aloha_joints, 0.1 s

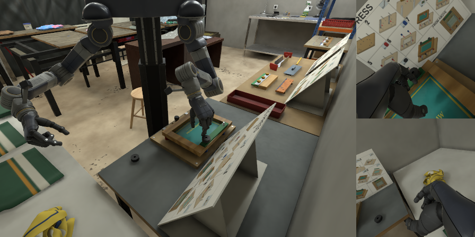R joints 81 53 -76 78 108 -62 -3, 510 -302 142, 0 82 -57, 100 0 0, 25, tips 15 19 124, 15 74 125, 7 44 74, -10 40 66, -22 39 60. L joints 50 28 -75 116 -4 -102 57, 448 197 87, 1 0 -100, -87 -49 0, 35, tips 15 -8 124, 17 -75 125, 6 -43 74, -10 -40 66, -21 -39 59. Torso joints 619. Base. Camera 1030 70 561, -82 6 -58, 8 100 -1
[0.870, 0.482, -1.307, 2.017, -0.074, -1.772, 0.986, 0.37, 0.015, -0.008, 0.124, 0.017, -0.075, 0.125, 0.006, -0.043, 0.074, -0.010, -0.040, 0.066, -0.021, -0.039, 0.059, 1.415, 0.930, -1.330, 1.364, 1.884, -1.087, -0.044, 0.26, 0.015, 0.019, 0.124, 0.015, 0.074, 0.125, 0.007, 0.044, 0.074, -0.010, 0.040, 0.066, -0.022, 0.039, 0.060, 0.619, 0.000, 0.000, 0.000]

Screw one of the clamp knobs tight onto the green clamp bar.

[0.888, 0.497, -1.279, 1.989, -0.049, -1.747, 0.960, 0.41, 0.015, -0.008, 0.124, 0.014, -0.083, 0.125, 0.006, -0.043, 0.074, -0.010, -0.040, 0.065, -0.021, -0.039, 0.059, 1.408, 0.932, -1.328, 1.355, 1.886, -1.086, -0.046, 0.26, 0.015, 0.019, 0.124, 0.015, 0.074, 0.125, 0.007, 0.044, 0.074, -0.010, 0.040, 0.066, -0.021, 0.039, 0.060, 0.619, 0.000, 0.000, 0.000]
